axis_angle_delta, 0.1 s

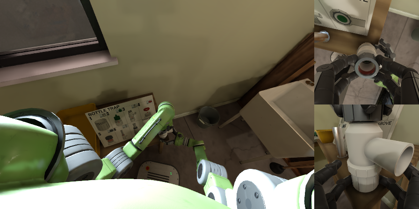R 367 16 829, 19 97 -14, 98 -19 1, 98, tips 19 -56 146, 18 58 146, -18 29 144, -18 -35 147. L 364 21 937, 0 0 -100, 65 -76 0, 33, tips 19 24 146, 18 -24 146, -18 -22 146, -18 23 146. Base. Camera 99 13 1671, 52 10 -85, 19 -98 0

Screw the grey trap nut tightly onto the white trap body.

right position: 0.0 0.0 0.0; rotation: -0.23 0.74 0.63 0.1; gripper: 9.8; thumb: 0.0 -0.1 0.0; index: 0.0 0.0 0.0; middle: 0.0 -4.5 -2.3; ring: 0.0 5.1 -2.5
left position: 0.0 0.0 -0.1; rotation: 0.01 0.06 -1.00 1.0; gripper: 1.8; thumb: -0.1 -1.6 -0.6; index: 0.1 2.4 -0.9; middle: 0.1 2.2 -0.9; ring: 0.1 -2.4 -0.9
base: 0.0 0.0 0.0
